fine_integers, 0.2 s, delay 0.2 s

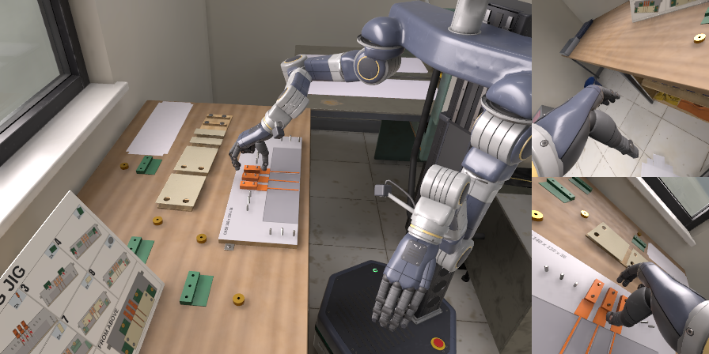R 445 -261 886, 0 0 -100, 86 -52 0, 62, tips 16 7 125, 24 84 125, 6 84 125, -10 40 65, -21 39 59. L 386 304 921, 0 0 -100, -87 -50 0, 96, tips 15 12 123, 21 -106 124, 4 -106 125, -13 -107 122, -28 -104 102. Base. Camera 818 651 1578, -34 -73 -60, -91 42 1
44547,-26110,88555,27330,15448,42,6192,1556,694,12451,2356,8386,12540,639,8388,12531,-1003,4024,6539,-2142,3918,5920,38575,30416,92059,27158,-15745,2,9600,1503,1199,12308,2111,-10566,12423,401,-10620,12530,-1255,-10691,12154,-2815,-10436,10222,0,0,0

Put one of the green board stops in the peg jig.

44519,-26125,91136,27329,15456,33,5949,1550,981,12413,2358,8332,12562,637,8423,12531,-1003,4014,6624,-2105,3916,5908,38573,30412,92065,27150,-15742,-21,9600,1501,1198,12309,2112,-10566,12424,401,-10620,12530,-1257,-10691,12154,-2817,-10436,10223,-6,-1,-2
